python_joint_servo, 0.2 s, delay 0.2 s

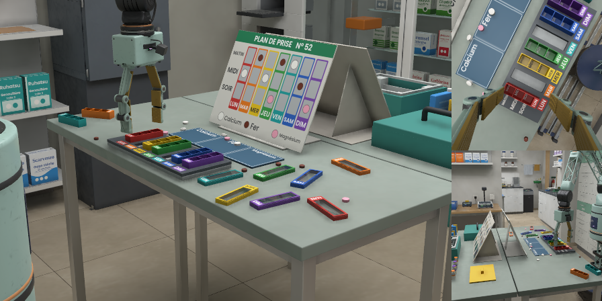R joints -35 50 104 -1 26 108, 660 437 74, 0 -1 -100, -95 -32 1, 118. Torso joints 262. Base. Camera -243 -1112 546, 58 76 -30, 79 -61 -1
arm.servo_j([-0.612, 0.868, 1.824, -0.025, 0.460, 1.879])
arm.gripper.move(0.118)
torso.move(0.262)
base.move(0.000, 0.000, 0.000)

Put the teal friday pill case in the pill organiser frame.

arm.servo_j([-0.710, 0.907, 1.710, 0.005, 0.523, 1.569])
